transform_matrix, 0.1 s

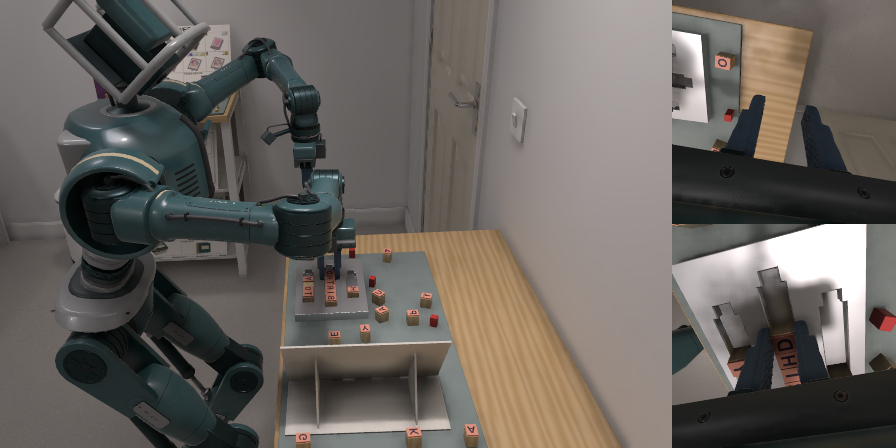R 392 -21 40, 0 0 -100, 100 -1 0, 21. L 353 175 154, 1 0 -100, 8 100 0, 36. Base. Camera 373 -1108 751, 3 88 -48, 100 -5 -3
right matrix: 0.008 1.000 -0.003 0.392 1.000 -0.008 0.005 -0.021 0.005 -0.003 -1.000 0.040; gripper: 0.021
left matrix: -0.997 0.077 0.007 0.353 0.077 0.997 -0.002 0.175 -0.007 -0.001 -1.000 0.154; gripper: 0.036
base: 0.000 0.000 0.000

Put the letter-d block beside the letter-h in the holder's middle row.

right matrix: 0.008 1.000 -0.003 0.392 1.000 -0.008 0.004 -0.022 0.004 -0.003 -1.000 0.039; gripper: 0.031
